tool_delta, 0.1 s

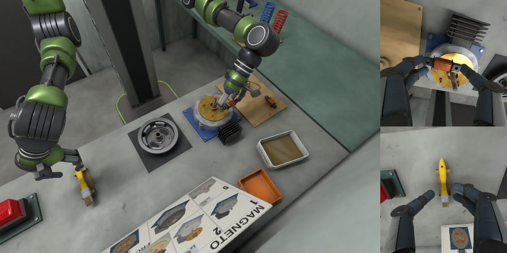R -364 562 163, -1 100 1, 83 0 55, 34, tips 0 -26 145, 12 25 146, -12 25 146. L 152 555 414, 0 100 0, -74 0 -67, 62, tips 0 39 145, 12 -44 147, -12 -37 146. Base. Camera 665, 1 87 49, 100 -1 0

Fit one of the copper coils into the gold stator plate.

R500500500500500500501t500500500i500500500m500500500 L479533509500501502485t500497500i500504500m500500500 B500500500
